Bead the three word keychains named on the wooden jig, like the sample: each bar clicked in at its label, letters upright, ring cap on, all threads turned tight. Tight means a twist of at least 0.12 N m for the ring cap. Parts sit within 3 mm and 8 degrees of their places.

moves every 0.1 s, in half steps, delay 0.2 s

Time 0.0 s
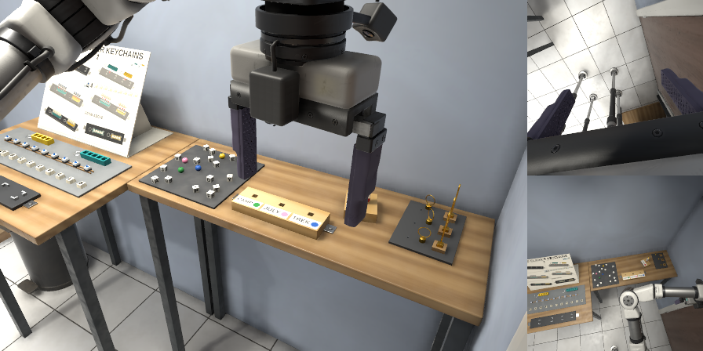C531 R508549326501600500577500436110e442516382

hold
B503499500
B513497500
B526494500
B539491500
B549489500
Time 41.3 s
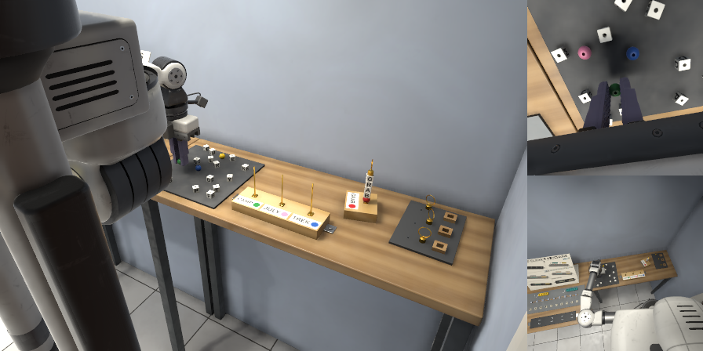C531 R447618468500600501586500449014e384552404

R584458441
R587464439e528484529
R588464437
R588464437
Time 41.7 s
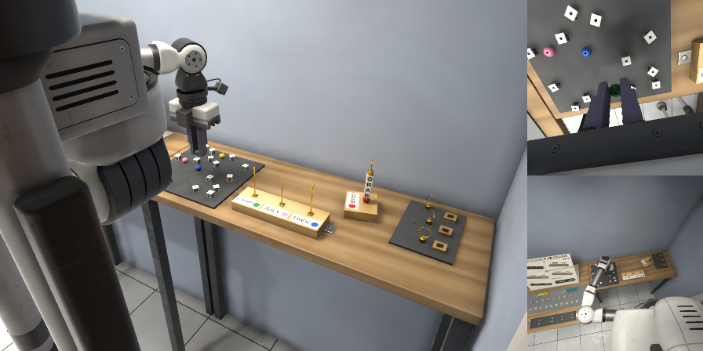C531 R463608457500600501586500449014e387544406

R587464439498500501500
R587464439
R584470441
R570492450
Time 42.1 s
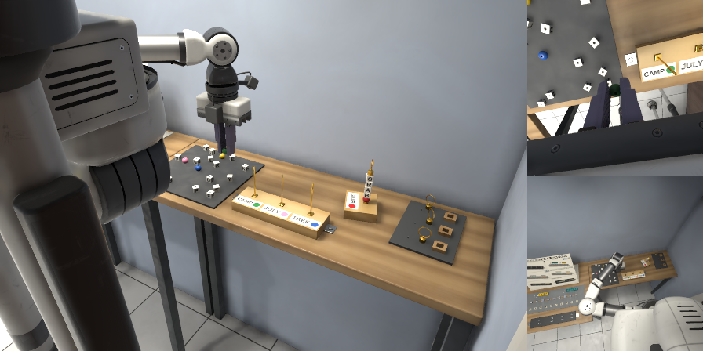C531 R481600445499600500586501449014e394540414

R552516463
R528526481
R510526494
R502522499
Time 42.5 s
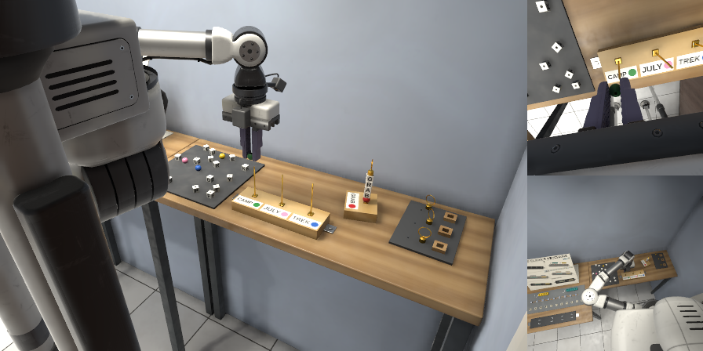C531 R494600435499600500586501449014e404537421

R500520500
hold
R499506498
hold
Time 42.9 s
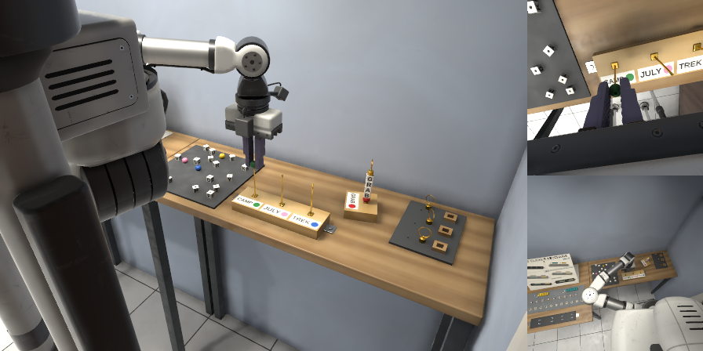C531 R495604435500600500586500449014e405539423

hold
R499528498
R499558498
R500574497
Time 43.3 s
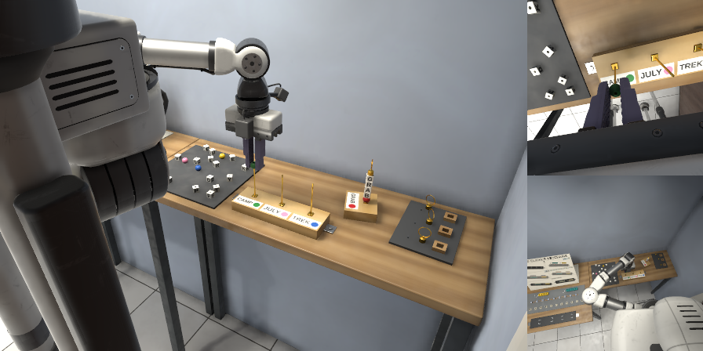C531 R495605435500600501586500449014e405539423

R500574497
R500556497
R500536497499500498512
R500518497
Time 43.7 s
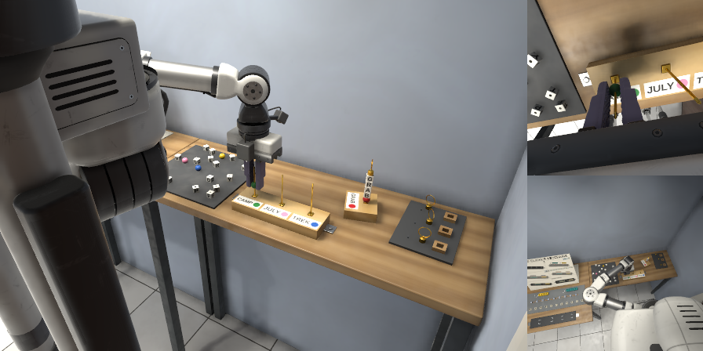C531 R495619435500600500586501449014e406545424

hold
hold
hold
hold
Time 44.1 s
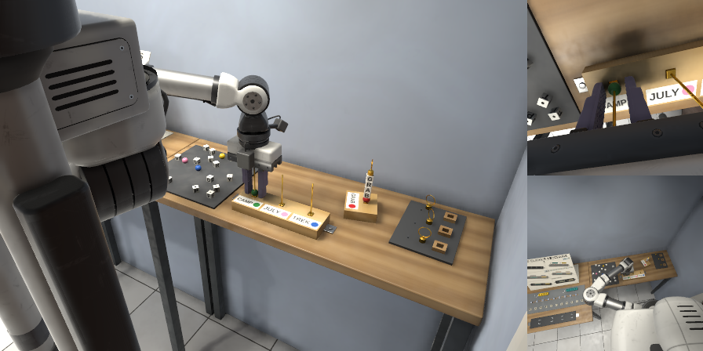C531 R495622435500600500586500449026e406548425

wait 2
R498472501500494500500
R498442501500488500500
R498420501500478500500
R496418501498470501497
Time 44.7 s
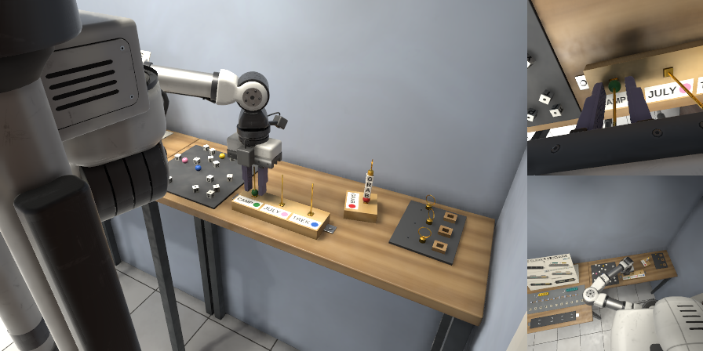C531 R495619435500600500587500451026e406547424

R480426507498466501500
R459442514500464500500
R438476519500464500500
R427508523500464500500
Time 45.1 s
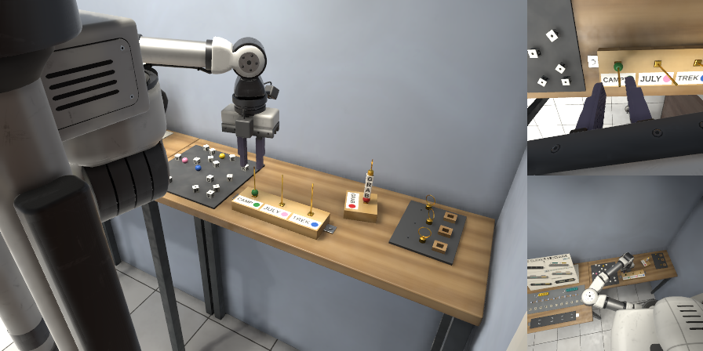C531 R492603436500600500596500471026e404538421

R423530524498464501500
R423536524500466500500
R424538525501466502500
R426540524501464502500
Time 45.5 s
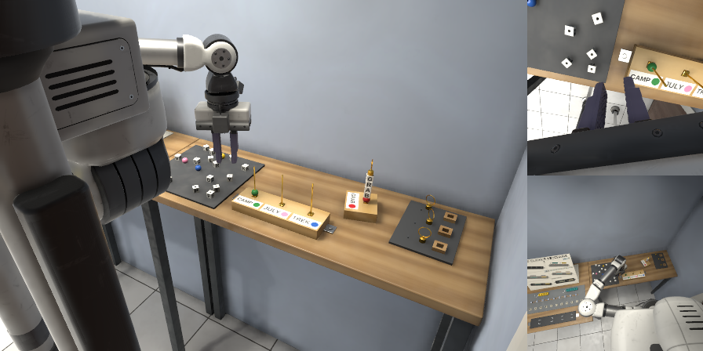C531 R477604440500600500600500497023e393538412

R432548522500464500500
R442554518500466500500
R462556511500472500500
R481552506500480500500
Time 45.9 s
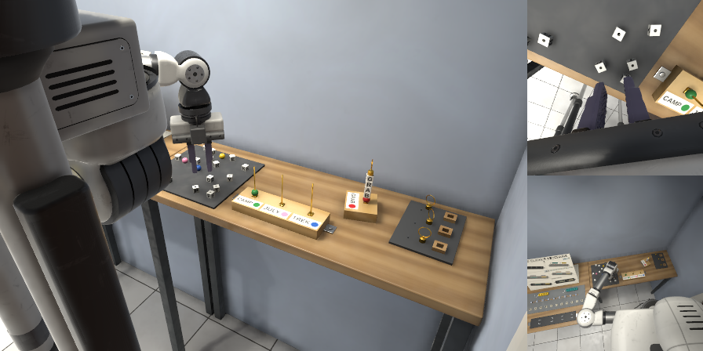C531 R462614445501600500598499522023e384542403

R494534502500490500500
hold
hold
hold
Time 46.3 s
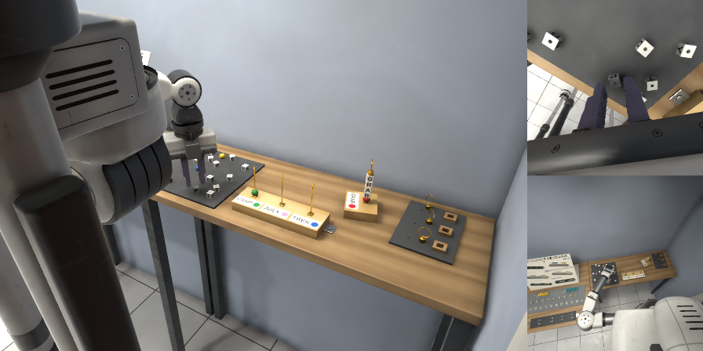C531 R458622447501600500594500534023e382546401

R500508500
R500516500
R500522500
R500522500
R500514500
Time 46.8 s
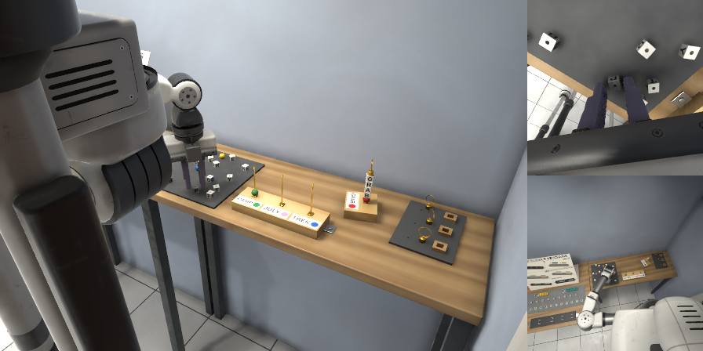C531 R458624446500600500594500533023e382547401

hold
hold
R500500500501500502477
hold
R500500500500500500500
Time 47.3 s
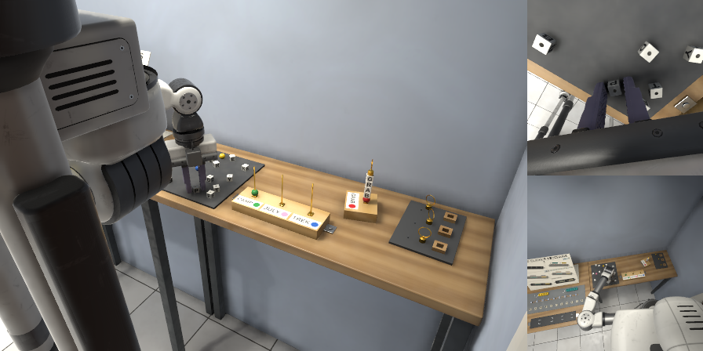C531 R458627447500600500594500533023e382549401

hold
hold
hold
hold
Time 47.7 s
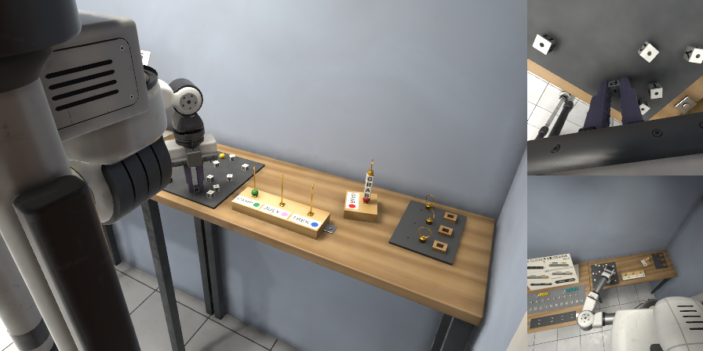C531 R458627447500600500594500533013e382548401

hold
R500470500500506500500
R503440497500514500500e500476494
R513426494500524500500
R526430491500534500500
R542438488500538500500
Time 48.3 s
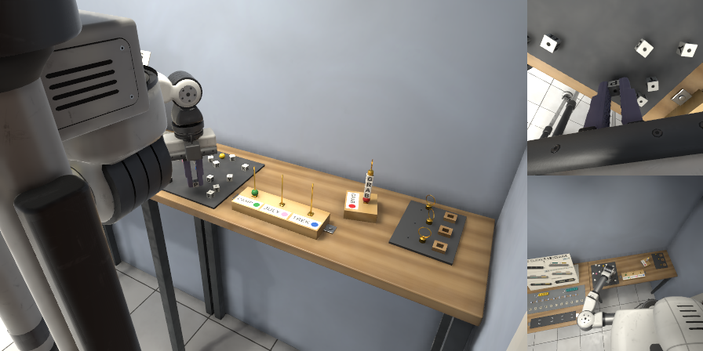C531 R459621446500600500596500529013e382546401

R557448483498540501500
R564458479498540501500
R568464478500540500500
R570468477499540498500
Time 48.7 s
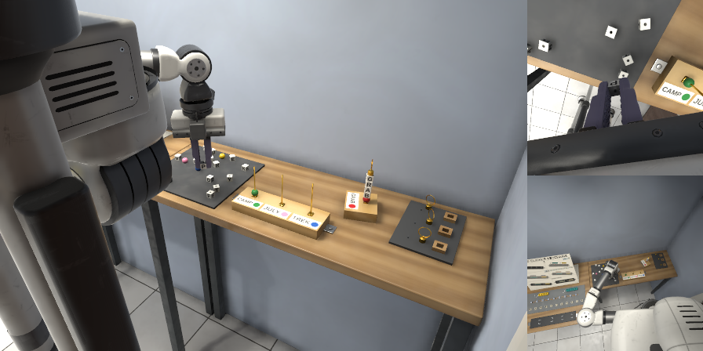C531 R467608444500600500600500504013e386540404

R570468477499540498500
R570468480500538500500
R568474478500538500500
R560494480500536500500
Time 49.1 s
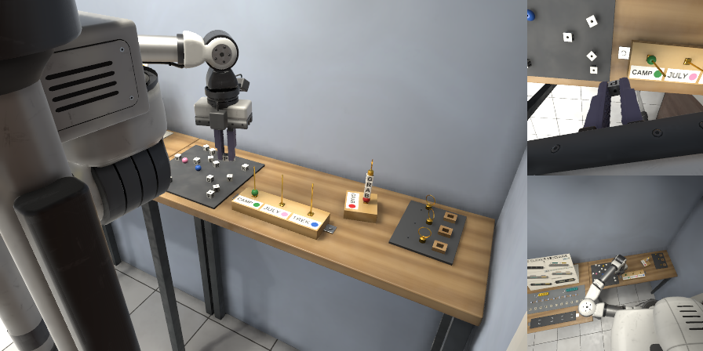C531 R481601439500600500597500475013e395537413

R547516484499530498500
R526526491499518498500
R510526497
R500522500
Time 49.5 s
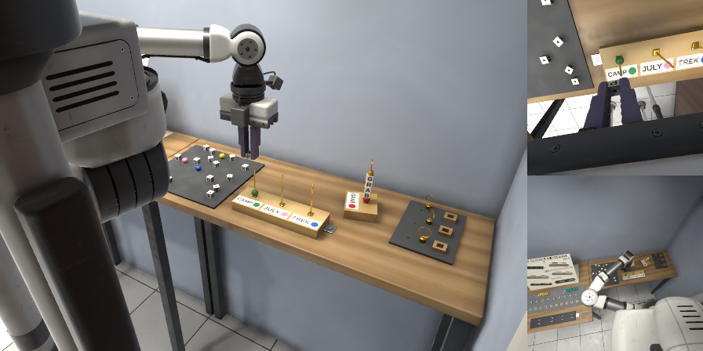C531 R493599435500600500588500452013e404537421

R500520500
hold
R500504500
hold
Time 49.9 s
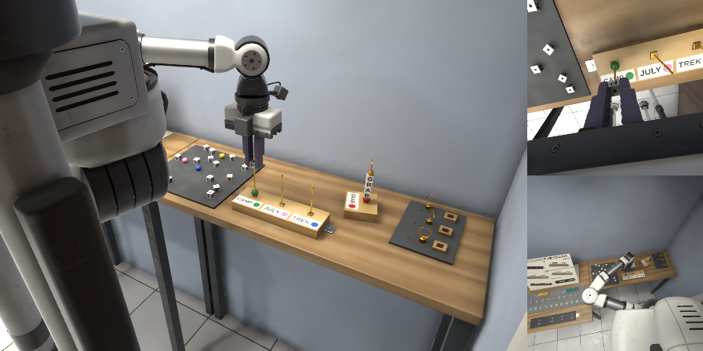C531 R495604435500600500586500449013e405539422

hold
R500524500
R500548500
R502560499
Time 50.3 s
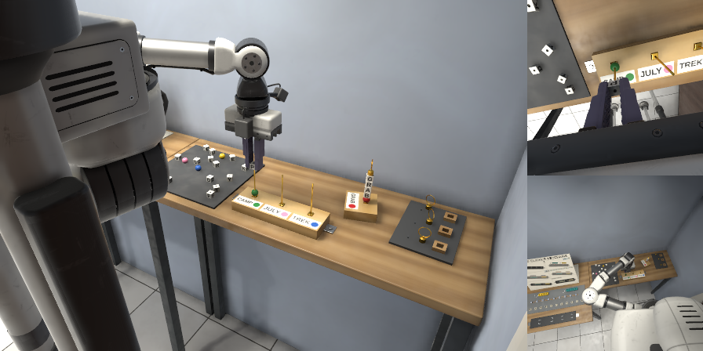C531 R495604435500600500586500449013e405539422

R502556499502500499500
R500542500
R500526500500500500513
R500512500
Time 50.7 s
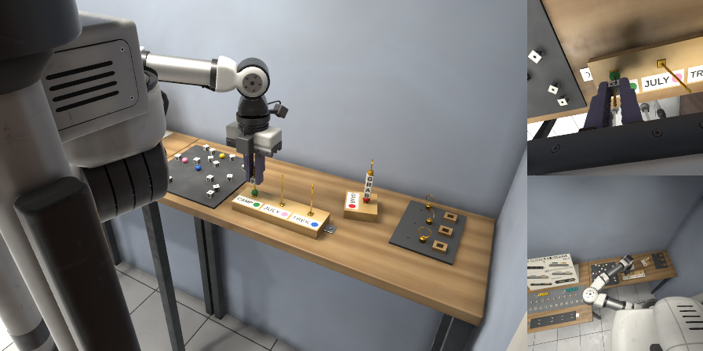C531 R495615435500600500586500449013e406545424

hold
hold
hold
hold
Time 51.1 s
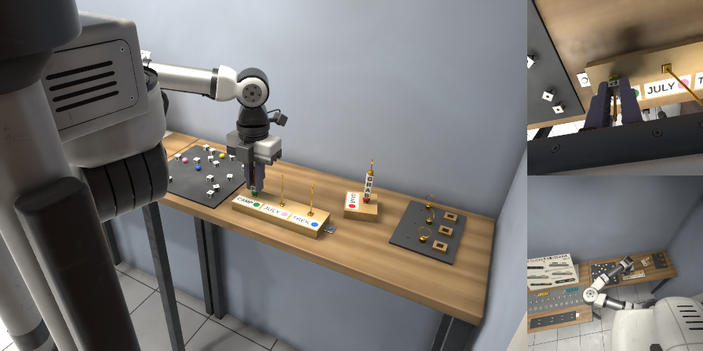C531 R495619435500600500586500449015e406546424

hold
hold
R500470500500492500500
R498438501500482500500
R494412505500468500500
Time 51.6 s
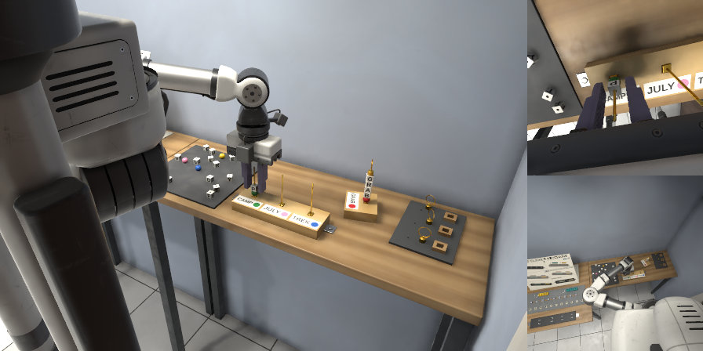C531 R495618435500600500586500449026e406546424

R486410515501456502497
R463436537500448500500
R440470556500448500500
R428500570500448500500
